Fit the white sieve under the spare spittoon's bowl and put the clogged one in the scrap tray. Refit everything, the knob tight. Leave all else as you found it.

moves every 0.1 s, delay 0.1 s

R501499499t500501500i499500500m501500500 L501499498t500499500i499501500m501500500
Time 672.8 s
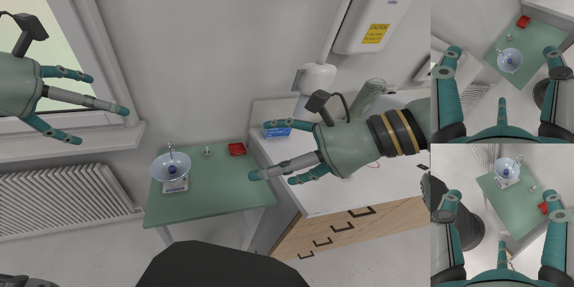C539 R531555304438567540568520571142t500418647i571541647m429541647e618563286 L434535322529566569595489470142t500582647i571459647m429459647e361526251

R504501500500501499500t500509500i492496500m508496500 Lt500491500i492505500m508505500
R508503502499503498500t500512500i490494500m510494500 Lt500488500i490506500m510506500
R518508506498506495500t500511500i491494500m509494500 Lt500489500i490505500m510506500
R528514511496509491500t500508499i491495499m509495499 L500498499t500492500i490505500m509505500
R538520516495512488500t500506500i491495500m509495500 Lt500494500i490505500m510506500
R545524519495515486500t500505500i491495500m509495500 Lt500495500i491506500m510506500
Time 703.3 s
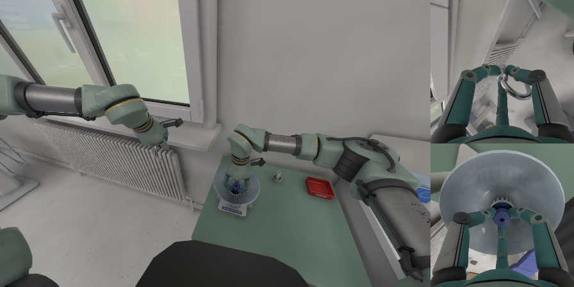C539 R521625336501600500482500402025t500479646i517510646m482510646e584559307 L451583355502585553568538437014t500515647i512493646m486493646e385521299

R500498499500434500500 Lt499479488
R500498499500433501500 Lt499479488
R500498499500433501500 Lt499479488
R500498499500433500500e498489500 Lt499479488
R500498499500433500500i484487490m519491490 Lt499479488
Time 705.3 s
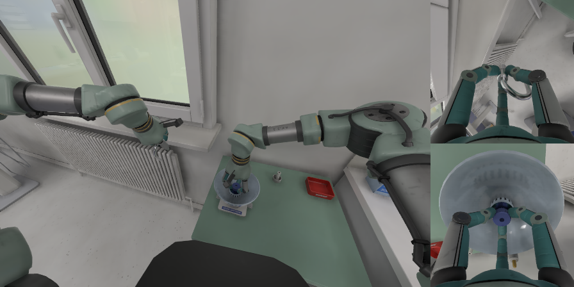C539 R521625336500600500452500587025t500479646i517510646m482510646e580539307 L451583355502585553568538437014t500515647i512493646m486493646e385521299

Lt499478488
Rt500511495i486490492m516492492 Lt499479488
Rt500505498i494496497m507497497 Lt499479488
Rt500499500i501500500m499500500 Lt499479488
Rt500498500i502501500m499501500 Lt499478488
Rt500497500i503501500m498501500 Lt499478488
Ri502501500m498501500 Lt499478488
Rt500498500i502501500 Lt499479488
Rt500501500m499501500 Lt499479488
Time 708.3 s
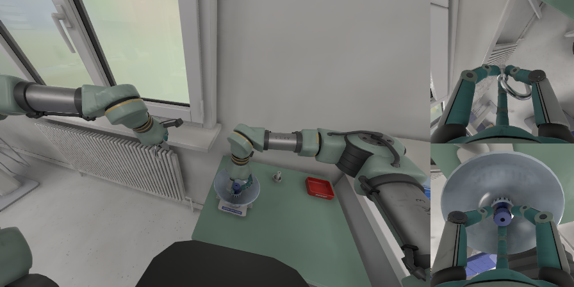C539 R521624336501600500528500404038t500473646i523513646m477513646e584556307 L451583355502585553568538437014t500515647i512493646m486493646e385521299

R501499498500567500500 Lt499478488
R501498499500567500500 Lt499478488
R501498499500566500500 Lt499478487
R501499499500566500500 Lt499478487
R501499498500567500500 Lt499478488
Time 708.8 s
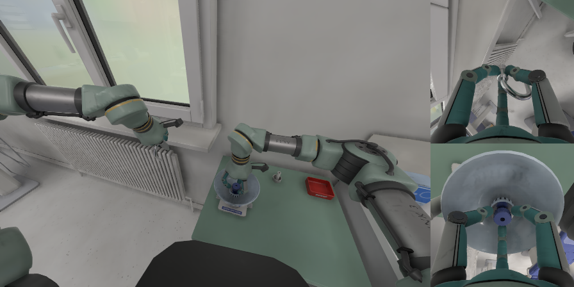C539 R521624336500600499434499425038t500473646i523513646m477513646e585563307 L451583355502585553568538437014t500515647i512493646m486493646e385521299

R500499498500567500500t500501500i498499500m502499500e498522498 Lt499478488
R500498499500567500500t500503500i496498500m504498500 Lt499478488
R500499499500565500500 Lt499478488
R501499499500549500500t500503501i496498500m504498500 Lt499478488
Rt500503501i496498500m504498500 Lt499478487
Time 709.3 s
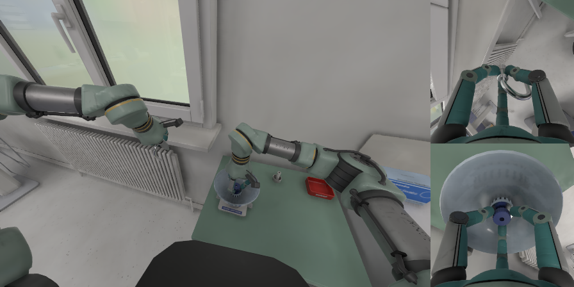C539 R521624336499600499401500515032t500475646i520512646m479512646e584572306 L451583355502585553568538437014t500515647i512493646m486493646e385521299

Rt500504500i496498500m504498500 Lt499478487
R501498498500500500500t500502499i498499499m502498499 Lt499478488
R500499498500482500500t500507496i490495495m509494495 Lt499478488
R500499499500460500500t500513494i483491491m516490491 Lt499478488
R501498499501443500500t500513494i484490491m518490490 Lt499478487
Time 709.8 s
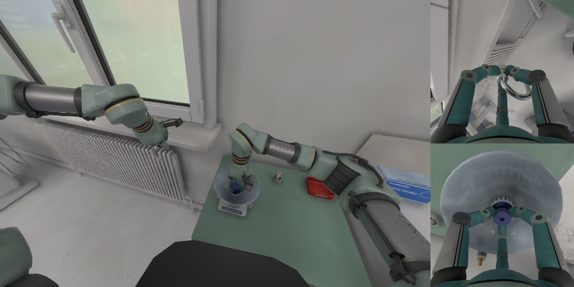C539 R521624336499600499406500533027t500478646i518511646m481510647e584573306 L451583355502585553568538437014t500515647i512493646m486493646e385521299

R501498499501436500500t500509496i489493494m514495494 Lt499478487
R501498499501434500500 Lt499478488
R501498499500433500500t500510496i488492493m514495493 Lt499478488
R501498499500433500500t500509497i488492494m513495494e499483502 Lt499478488
R501498499500433500500 Lt499478487
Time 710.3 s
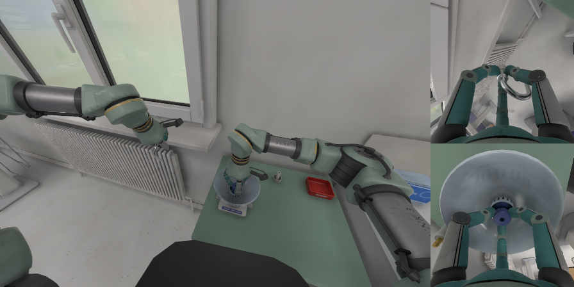C539 R521624336500600500417500445025t500479646i517510646m482510646e585565307 L451583355502585553568538437014t500515647i512493646m486493646e385521299

R501498499500433500500 Lt499478487
R501498499500433500500t500509496i487491493m514494493 Lt499478487
R501498499500434500500 Lt499478488
R501498499500434500500t500510496i486491493m515493493 Lt499478488
R501498499500433500500t500511495i485490492m516493492 Lt499478488
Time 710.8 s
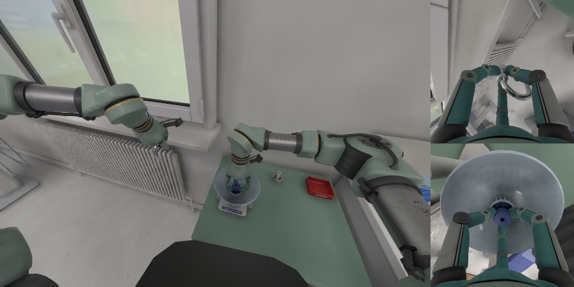C539 R521624336501600500502500400025t500479646i517510646m482510646e584557307 L451583355502585553568538437014t500515647i512493646m486493646e385520299

R501498499500433501500t500509496i487491493m514494493 Lt499478487
R500498499500433501500t500510495i485490492m516493492 Lt499478487
R500498499500433501500t500512495i484489491m518492491 Lt499478488
R500498499500433500500t500513494i483488490m519491490 Lt499478488
R500498499500433500500e498493500 Lt499478488
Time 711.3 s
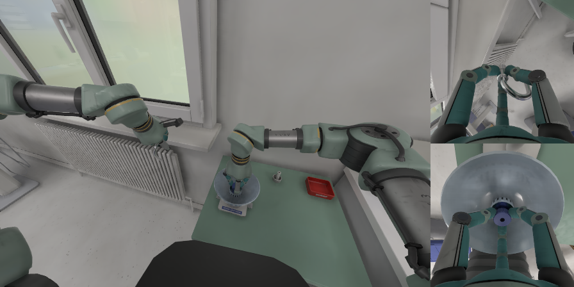C539 R521624336500600500585500448025t500479646i517511646m482510646e583550307 L451583355502585553568538437014t500515647i512493646m486493646e385521299

R500498499500433500500 Lt499478488
R501498499500433501500 Lt499478488
R500498499500433501500 Lt499478487
R500498499500434501500 Lt499478487
R500498499501434500500 Lt499478488
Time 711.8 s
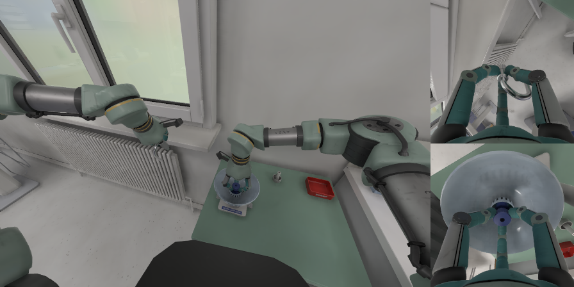C539 R521624336500600500590500544025t500479646i517511646m482510646e582546307 L451583355502585553568538437014t500515647i512493646m487493646e385521299

R500498499501433500500 Lt498478488
R500498499500433500500m520493490 Lt498478488
R500498499500433500500 Lt498478488
R500499499500433500500 Lt498478488
R500499499500434500500 Lt498478488
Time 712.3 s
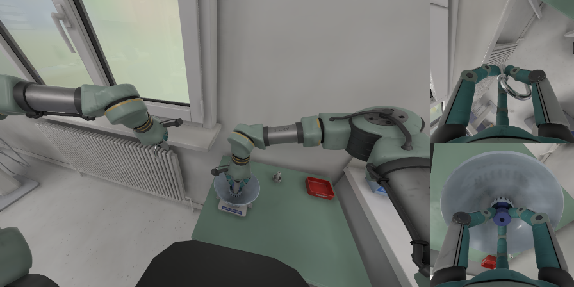C539 R521624336500600500512500599025t500479646i517510646m482510646e581541307 L451583355502585553568538437014t500515647i512493646m487493646e385521299

R500499499500451500500 Lt498478488
R500499499500473500500 Lt498478488
Lt498478488
Lt498478488
Lt498478488
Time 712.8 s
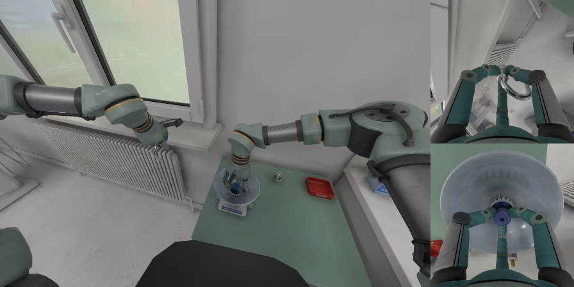C539 R521624336500600500450500587025t500479646i517510646m483510646e580539307 L451583355502585553568538437014t500515647i512493646m487493646e385521299

Rt500511496i485490492m517494492 Lt498478488
Rt500505498i494496497m507497497 Lt498478488
Rt500499500i501500500m499500500 Lt498478488
Rt500498500i502501500m498501500 Lt498478488
R500499498t500498500i502502500m498502500 Lt498478488
Rt500498500i502502500m498502500 Lt498478488
Ri502501500 Lt498478488
Lt498478488
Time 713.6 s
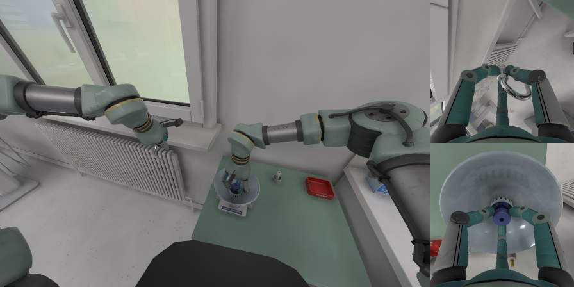C539 R521624336500600500450500587031t500475646i520512646m480511646e580539307 L451583355502585553568538437014t500515647i512493646m487493646e385521299

R501499498500501500500i502501500m498501500 Lt498478488
R501499499500518500500t500499500m498501500 Lt498478488
R501499499500540500500m498501500 Lt498478488
R501498499500558500500t500499500 Lt498478488
R501498498500565500500 Lt498478488i484512490
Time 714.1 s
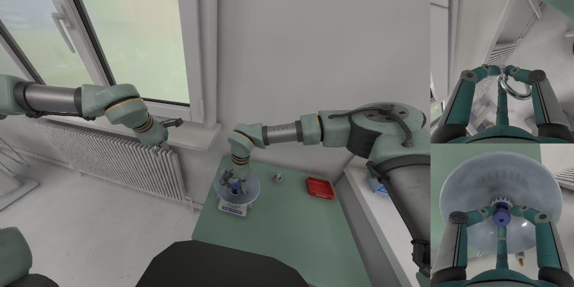C539 R521624336500600500476500597036t500474646i522513646m477513646e580540307 L451583355502585553568538437014t500515647i512493646m487493646e385521299

R501498498500567500500 Lt498478488
R501499499501568500500 Lt498478488
R501499499500568500500 Lt498478488m522517484
R501499499501568500500i501501500e504515501 Lt498478487
R501498498500568500500 Lt498478487
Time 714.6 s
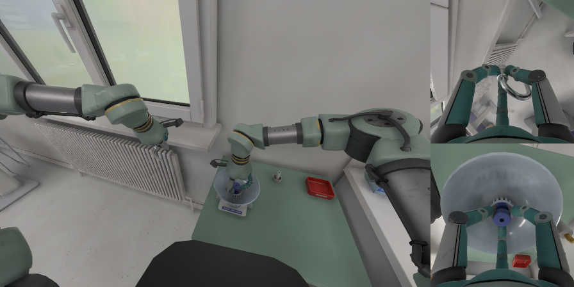C539 R521624336500600500569500572037t500474646i523513646m477513646e581543307 L451583355502585553568538437014t500515647i513493646m487493646e385521299

R501498498501567500500 Lt498478487
R501499499500567500500 Lt498478488
R501499499501567500500 Lt498478488
R500499499500568500500 Lt498478488
R500498499501568500500 Lt498478487
